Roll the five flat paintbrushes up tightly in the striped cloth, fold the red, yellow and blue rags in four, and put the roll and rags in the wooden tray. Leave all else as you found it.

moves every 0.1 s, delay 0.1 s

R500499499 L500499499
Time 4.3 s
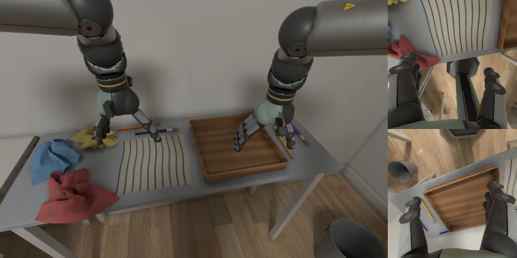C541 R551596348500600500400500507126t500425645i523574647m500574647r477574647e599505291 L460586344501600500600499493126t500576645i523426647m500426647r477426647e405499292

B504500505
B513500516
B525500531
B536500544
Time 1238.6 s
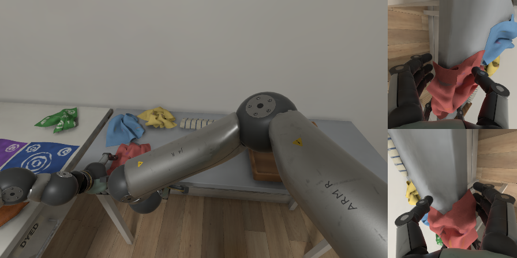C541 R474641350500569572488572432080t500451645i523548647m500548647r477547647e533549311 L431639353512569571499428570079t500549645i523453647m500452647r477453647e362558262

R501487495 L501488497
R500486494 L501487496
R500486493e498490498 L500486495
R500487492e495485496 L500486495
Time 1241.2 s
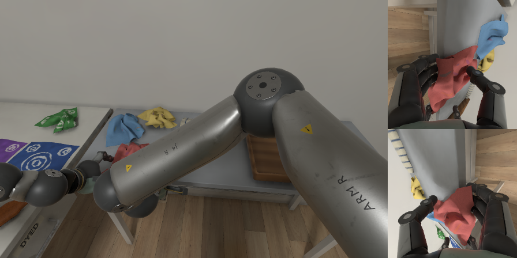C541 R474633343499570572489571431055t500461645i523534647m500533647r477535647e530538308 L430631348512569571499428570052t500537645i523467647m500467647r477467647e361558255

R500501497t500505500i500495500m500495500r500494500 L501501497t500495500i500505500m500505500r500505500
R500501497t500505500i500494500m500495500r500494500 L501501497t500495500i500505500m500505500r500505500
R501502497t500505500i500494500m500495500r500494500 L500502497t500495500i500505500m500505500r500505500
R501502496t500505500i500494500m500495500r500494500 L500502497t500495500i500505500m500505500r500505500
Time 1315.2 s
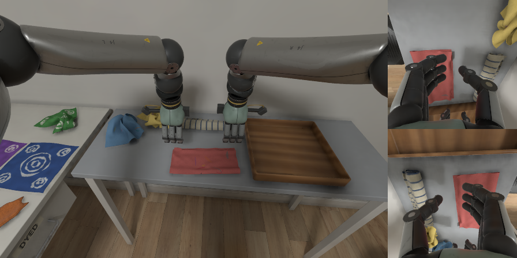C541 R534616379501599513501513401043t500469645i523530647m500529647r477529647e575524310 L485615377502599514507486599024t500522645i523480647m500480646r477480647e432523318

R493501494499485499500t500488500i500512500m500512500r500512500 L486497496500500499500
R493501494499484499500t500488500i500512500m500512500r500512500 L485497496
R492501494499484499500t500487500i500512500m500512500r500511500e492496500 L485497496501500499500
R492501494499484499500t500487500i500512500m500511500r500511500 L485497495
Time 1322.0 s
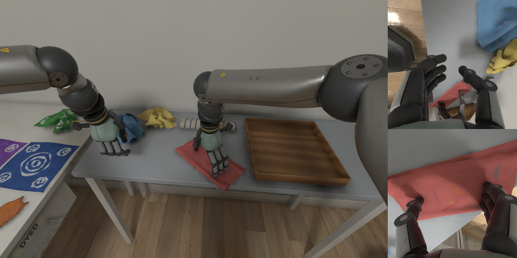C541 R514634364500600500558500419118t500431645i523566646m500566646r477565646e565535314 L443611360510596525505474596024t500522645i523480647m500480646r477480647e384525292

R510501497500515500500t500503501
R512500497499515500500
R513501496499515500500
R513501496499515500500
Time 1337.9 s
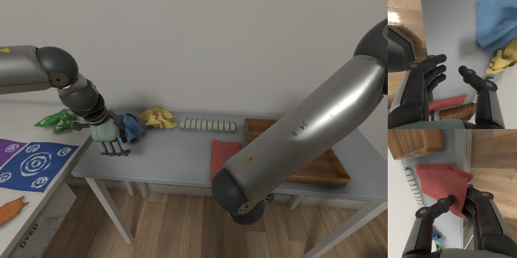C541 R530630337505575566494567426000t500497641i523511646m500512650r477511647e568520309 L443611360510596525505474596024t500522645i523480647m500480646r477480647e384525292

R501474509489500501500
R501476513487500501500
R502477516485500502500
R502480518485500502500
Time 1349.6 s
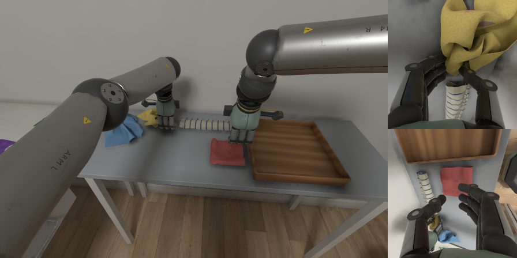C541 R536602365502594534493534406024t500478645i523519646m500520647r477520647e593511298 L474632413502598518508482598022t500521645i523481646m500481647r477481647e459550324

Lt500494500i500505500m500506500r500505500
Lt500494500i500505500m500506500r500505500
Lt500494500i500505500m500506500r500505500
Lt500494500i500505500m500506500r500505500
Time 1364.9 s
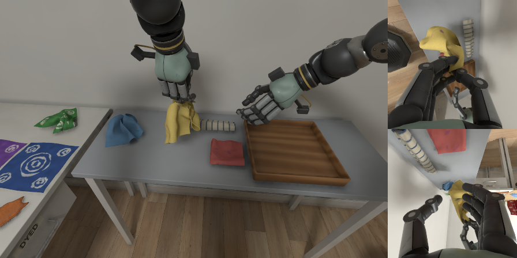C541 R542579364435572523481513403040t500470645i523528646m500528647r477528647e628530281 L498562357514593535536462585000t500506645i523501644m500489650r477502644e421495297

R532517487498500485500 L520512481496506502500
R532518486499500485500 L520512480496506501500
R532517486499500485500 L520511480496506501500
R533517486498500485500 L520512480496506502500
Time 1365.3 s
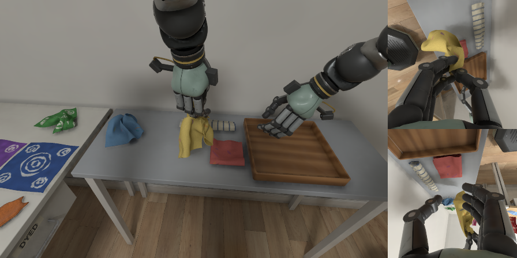C541 R557587359451584522483515403040t500470645i523528646m500528647r477528647e630526276 L507568349515595528545468584000t500505645i523501644m500489650r477502644e427495299

R532517487498500485500 L521512480496506502500
R528516488499500486500e498492498 L518510482497505501500
R524514489499500488500 L515509484497504501500
R517509492499500491500 L510506488498503501500
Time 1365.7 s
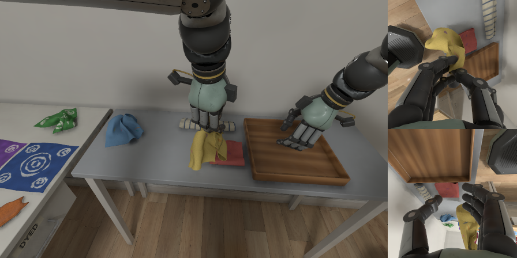C541 R571595354469593520487517402040t500470645i523528646m500528647r477528647e631524274 L516573341514597522552474581000t500505645i523501644m500489650r477502644e434496302

R510505495499500494500 L506503493499502501500
R504502497 L502501497499501500500
L499500498
R499499499
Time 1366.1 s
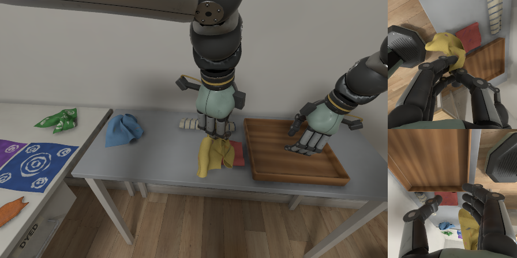C541 R576597352476595519488517402040t500470645i523528646m500528647r477528647e631523273 L518575339514597519554476580000t500505645i523501644m500489650r477502644e437496303

hold
hold
hold
R498499499 L498499500
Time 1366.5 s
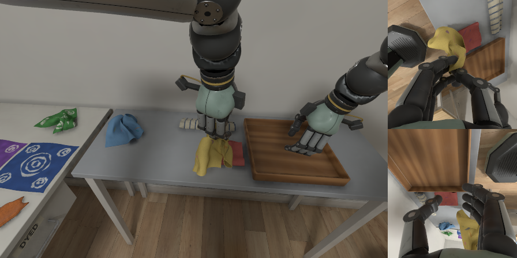C541 R576597352476595519488517402040t500470645i523528646m500528647r477528647e631523273 L518575338514597519554476580000t500505645i523501644m500489650r477502644e437496303

L497499500
hold
hold
hold
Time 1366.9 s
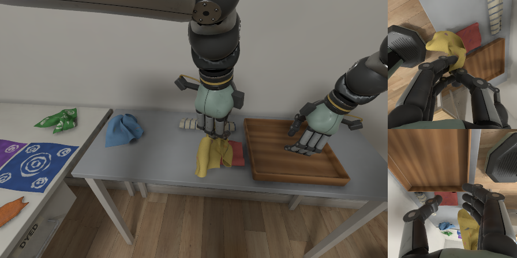C541 R575597352476595519488517402040t500470645i523528646m500528647r477528647e631523273 L518575339514597519554476580000t500505645i523501644m500489650r477502644e437496303

hold
hold
hold
hold
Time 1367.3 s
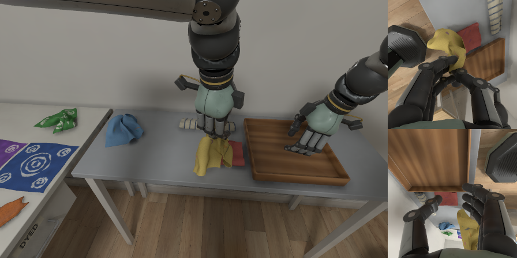C541 R575597352476595519488517402040t500470645i523528646m500528647r477528647e631523273 L518575339514597519554476580000t500505645i523501644m500489650r477502644e437496303

hold
hold
hold
hold
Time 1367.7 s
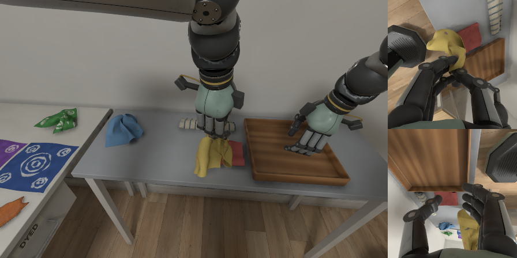C541 R575597352476595519488517402040t500470645i523528646m500528647r477528647e631523273 L518575339514597519554476580000t500505645i523501644m500489650r477502644e437496303

hold
hold
hold
hold
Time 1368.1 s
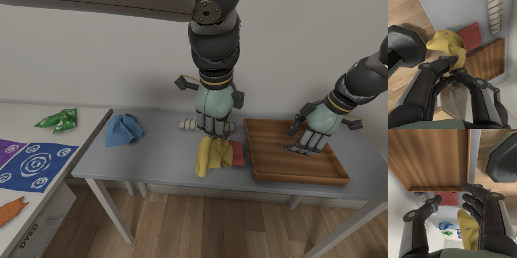C541 R575597352476595519488517402040t500470645i523528646m500528647r477528647e631523273 L518575339514597519554476580000t500505645i523501644m500489650r477502644e437496303

hold
hold
hold
hold
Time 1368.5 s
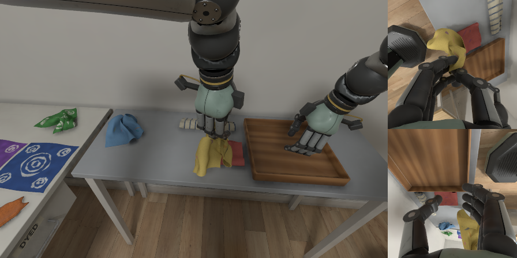C541 R575597352476595519488517402040t500470645i523528646m500528647r477528647e631523273 L518575339514597519554476580000t500505645i523501644m500489650r477502644e437496303

hold
hold
hold
hold
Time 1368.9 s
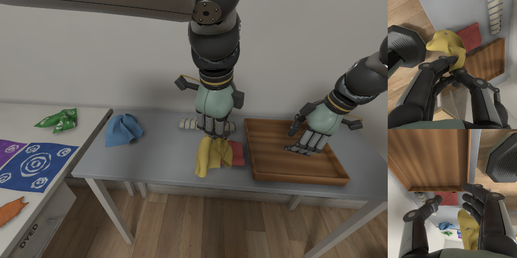C541 R575597352476595519488517402040t500470645i523528646m500528647r477528647e631523273 L518575339514597519554476580000t500505645i523501644m500489650r477502644e437496303

hold
hold
hold
hold
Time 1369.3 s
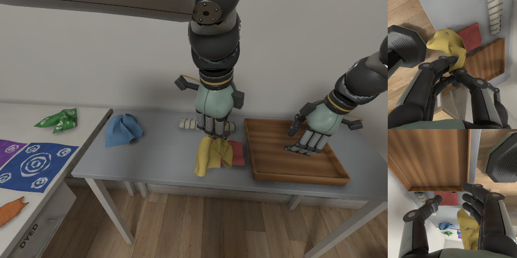C541 R575597352476595519488517402040t500470645i523528646m500528647r477528647e631523273 L518575339514597519554476580000t500505645i523501644m500489650r477502644e437496303

hold
L497501500
L495504502501500500500
L491509504
L487512507
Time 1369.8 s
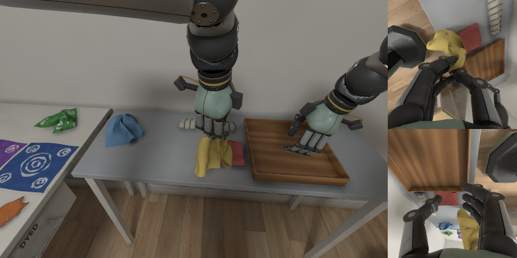C541 R575597352476595519488517402040t500470645i523528646m500528647r477528647e631523273 L517576339514597520554476580000t500505645i523501644m500489650r477502644e436497303

L483513510499501499500
L479511513498501498500
L478509514497500498500e482509503
L477508514497500498500e482508502
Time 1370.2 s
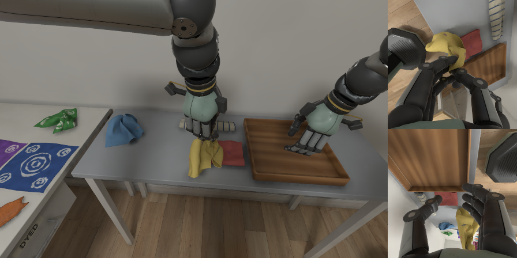C541 R575597352476595519488517402040t500470645i523528646m500528647r477528647e631523273 L510581344515597519555476580000t500505645i523501644m500489650r477502644e430501305

L478507514496500497500e481510503
L478508514496500497500
L478511514496500497500
L479514513496500497500
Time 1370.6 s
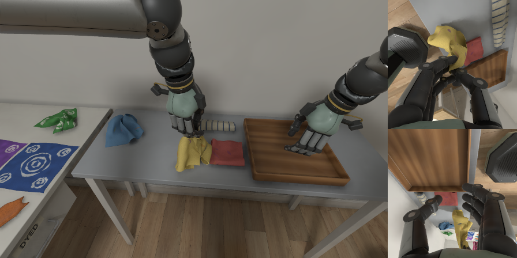C541 R575597352476595519488517402040t500470645i523528646m500528647r477528647e631523273 L501585350519597513554479582000t500505645i523501644m500489650r477502644e422505306

L480515513496500496500
L480515513496500496500
L480515512496501497500
L480516512496501497500
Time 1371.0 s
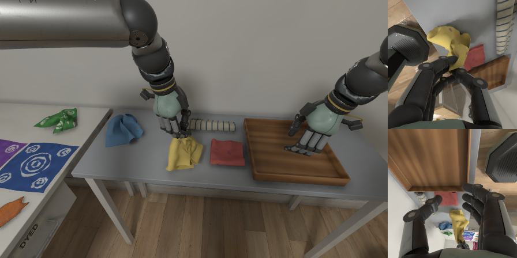C541 R576597352476595519488517402040t500470645i523528646m500528647r477528647e631523273 L493592356524597507553481583000t500505645i523501644m500489650r477502644e414511307

L481515513496500496500t500488494
L481515512496500496500
L480516512495500497500
L481516513496500497500
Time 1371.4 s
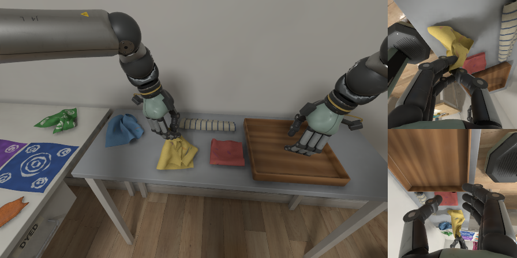C541 R575597352476595519488517402040t500470645i523528646m500528647r477528647e631523273 L484599362529596500553484584000t500505645i523501644m500489650r477502644e410517309

L481515513496500496500
L480514513496501496500
L479514513496501497500
L481513513497500497500
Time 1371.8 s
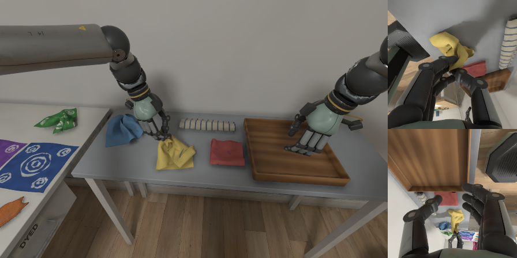C541 R576597352476595519488517402040t500470645i523528646m500528647r477528647e631523273 L476606368534594493552487584000t500505645i523501644m500489650r477502644e408523310

L480514513497500497500
L480514513497501497500
L480514513496501496500
L480513513496500496500
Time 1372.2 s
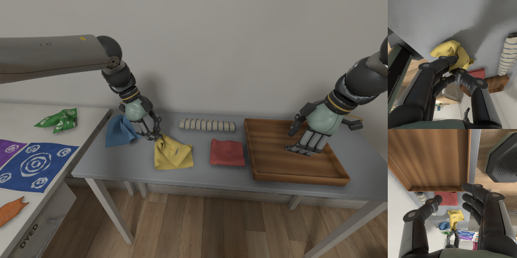C541 R576597352476595519488517402040t500470645i523528646m500528647r477528647e631523273 L467613374539592488553489584000t500505645i523501644m500489650r477502644e409527313

L480513514497500497500
L481513513497501497500
L482513511497500497500
L485510509497500498500
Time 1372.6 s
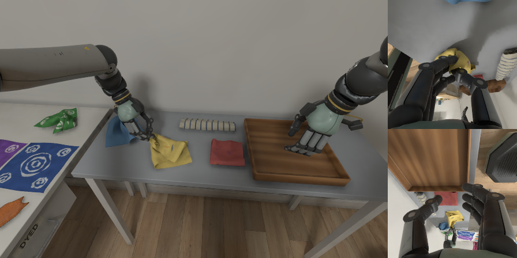C541 R576597352476595519488517402040t500470645i523528646m500528647r477528647e631523273 L459619380544588482553491584000t500505645i523501644m500489650r477502644e413533316

L489507506
L494504504500500499500
L497501501500500499500
hold
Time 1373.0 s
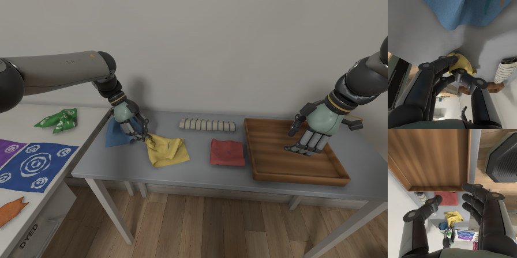C541 R576597352476595519488517402040t500470645i523528646m500528647r477528647e631523273 L454622383546587480553492585000t500505645i523501644m500489650r477502644e417536319

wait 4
L500500498
hold
hold
L500499498
hold
R499499499t500502500i500499500m500498500r500498500
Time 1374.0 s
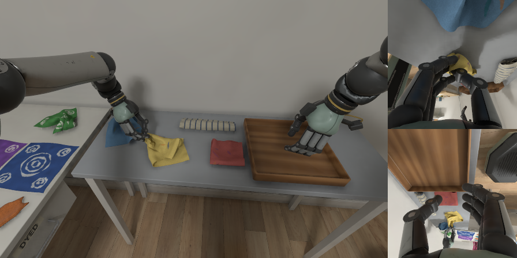C541 R576597352476595519488517402040t500470645i523528646m500528647r477528647e631523273 L454623383546586480553492585000t500505645i523501644m500489650r477502644e418537319

R495499500t500506500i500496500m500495500r500494500
R489500501500500499500
R479501502i500496500m500496500
R469502503500499498500t500504499i500499500
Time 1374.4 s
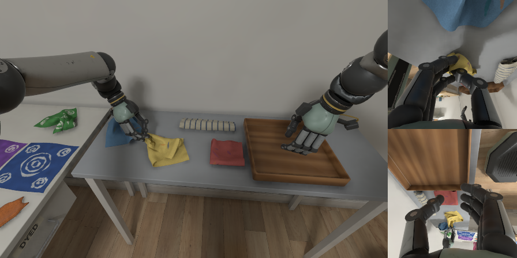C541 R572598353477595519488517402031t500475645i523524646m500524647r477523647e630522274 L454623383546586480553492585000t500505645i523501644m500489650r477502644e417537319

R461504504499499497500t500501500
R457504505499500497500i500499500e469490529
R455504506499500497500
R456504505499500497500
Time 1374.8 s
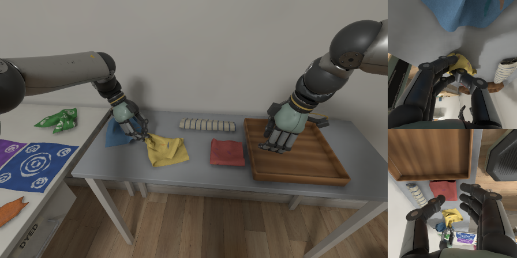C541 R555599355481597518489516402028t500476645i523523646m500522647r477522647e620519284 L454622383546586480553492585000t500505645i523501644m500489650r477502644e418537319

R456505505499500497500
R455504505499500497500
R455504505499500497500
R455505506500499498500e457498522
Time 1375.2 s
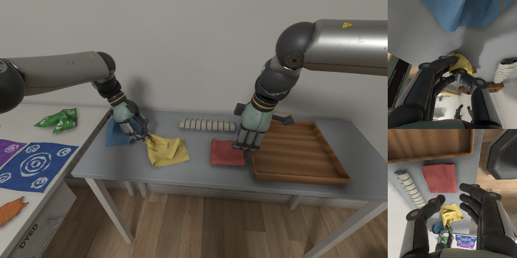C541 R535602357485598515490514402028t500476645i523522646m500522647r477522647e605517296 L454622383546586480553492585000t500505645i523501644m500489650r477502644e418536319

R457507506499499499500
R458508507499500499500
R457510508499500500500
R459511507499500500500
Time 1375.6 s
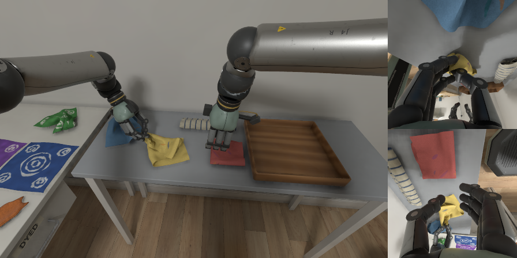C541 R516605360487598514491512401028t500476645i523522646m500522647r477522647e586517304 L454622383546586480553492585000t500505645i523501644m500489650r477502644e418536319

R458511507499500500500
R459511507499500500500
R462510507499499501500
R468508506499499501500
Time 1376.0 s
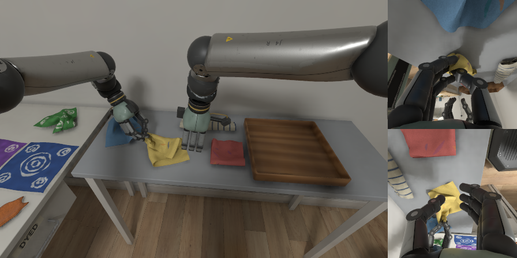C541 R498611363488599511491510401028t500476645i523522646m500522647r477522647e568521310 L454622383546586480553492585000t500505645i523501644m500489650r477502644e418536319

R479506503
R488503501500500500500
R495501500
hold
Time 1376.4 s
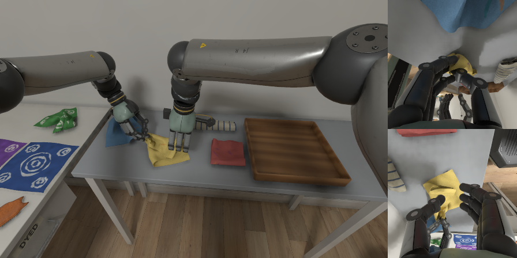C541 R489613365487599510492509401028t500476645i523522646m500522647r477522647e557525311 L454622383546586480553492585000t500505645i523501644m500489650r477502644e418536319

R501499499
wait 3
R502499499
R503499498
hold
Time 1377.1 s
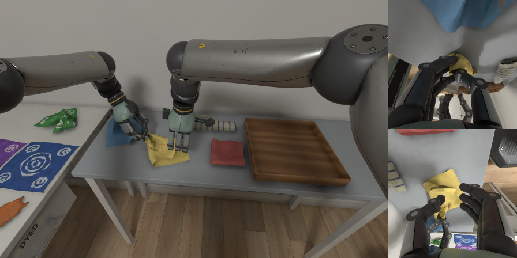C541 R489613365487599510492509401028t500476645i523522646m500522647r477522647e556525311 L454622383546586480553492585000t500505645i523501644m500489650r477502644e418536319

hold
R501499499
hold
R501500499500501500500t500498500i500502500m500502500r500502500
R501500499499503501500
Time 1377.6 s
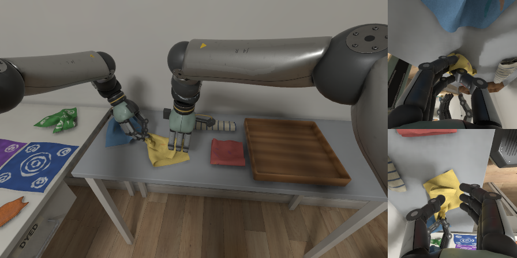C541 R489613365487599510492509401028t500476645i523522646m500522647r477522647e557525311 L454622383546586480553492585000t500505645i523501644m500489650r477502644e418536319

R501500499497505501500
R501501499496509501500
R501502499495512501500
R501502499494514501500
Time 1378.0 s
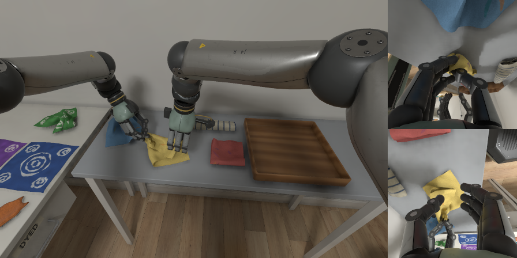C541 R489614365487599507482504402032t500475645i523524646m500524647r477524647e556526311 L454622383546586480553492585000t500505645i523501644m500489650r477502644e418536319

R501502499493515501500
R501502499493516501500
R502502499493515501500
R502502500493515501500e489505500
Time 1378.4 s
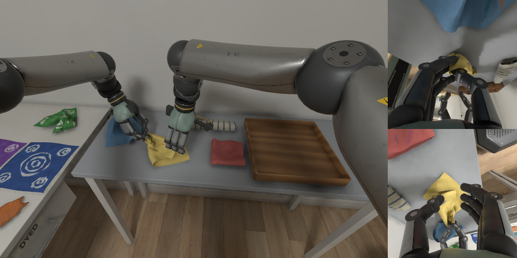C541 R489615365486599499460494409032t500474645i523524646m500524647r477524647e553530312 L454622383546586480553492585000t500505645i523501644m500489650r477502644e418536319

R501503499493516501500
R501503499493516501500e489505500
R501503500493515501500
R501502501494515501500
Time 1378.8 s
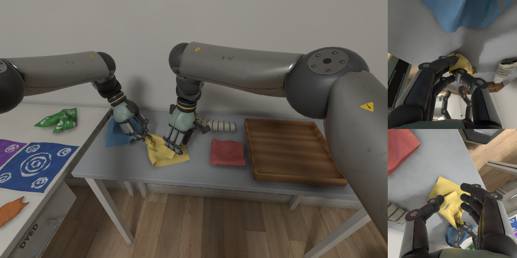C541 R490617365484598492440484422032t500474645i523524646m500524647r477524647e550532312 L454623383546586480553492585000t500505645i523501644m500489650r477502644e418537319

R501504500494515501500e491507500
R501504500493515502500
R501503500494516502500
R501504501496516504500
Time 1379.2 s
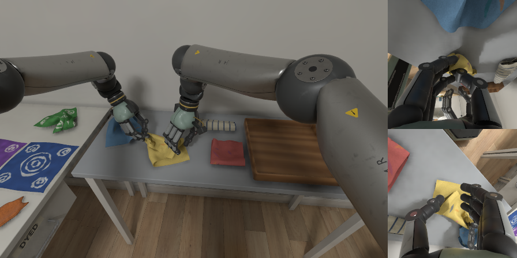C541 R489618366479597486424475440032t500474645i523524646m500524647r477524647e547535312 L454622383546586480553492585000t500505645i523501644m500489650r477502644e418536319

R501506501497515505500
R501506501498515506500
R500506502499516506500
R499506503499516506500
